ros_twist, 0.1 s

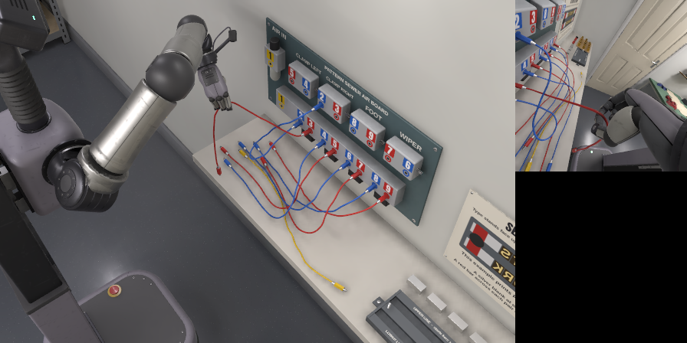R 467 -81 279, 22 -10 -97, -42 -91 0, 0, tips 14 35 91, 16 42 92, 6 38 52, -9 37 47. Base. Camera -62 -953 1269, 36 52 -77, 80 -60 -4

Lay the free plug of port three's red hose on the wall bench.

twist: {linear: {x: 0.037, y: 0.070, z: 0.022}, angular: {x: 0.00, y: 0.00, z: 0.00}}
gripper: {position: 0.000}
thumb: {thumb_x: 0.000, thumb_y: 0.000, thumb_z: 0.000}
index: {index_x: 0.000, index_y: 0.000, index_z: 0.000}
middle: {middle_x: 0.000, middle_y: 0.000, middle_z: 0.000}
ring: {ring_x: 0.000, ring_y: 0.000, ring_z: 0.000}
cmd_vel: {linear: {x: 0.000, y: 0.000}, angular: {z: 0.00}}
